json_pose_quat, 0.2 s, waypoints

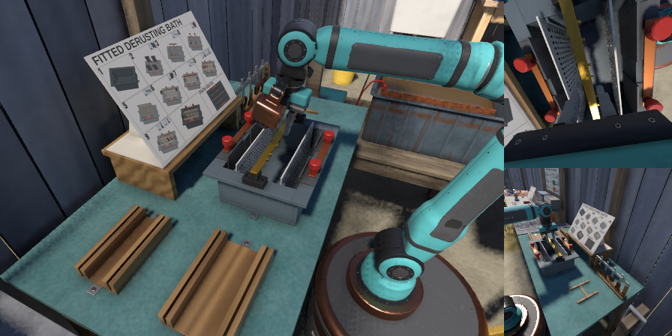R 462 124 186, 12 2 -99, -99 -11 -12, 32. Base. Camera 165 759 639, 39 -65 -65, -86 -52 0
{"arm": {"position": [0.462, 0.124, 0.186], "rotation": [0.047, -0.745, 0.664, -0.040], "gripper": 0.032}, "base": [0.000, 0.000, 0.000]}

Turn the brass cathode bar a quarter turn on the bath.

{"arm": {"position": [0.453, 0.122, 0.187], "rotation": [0.176, -0.726, 0.646, -0.155], "gripper": 0.029}}
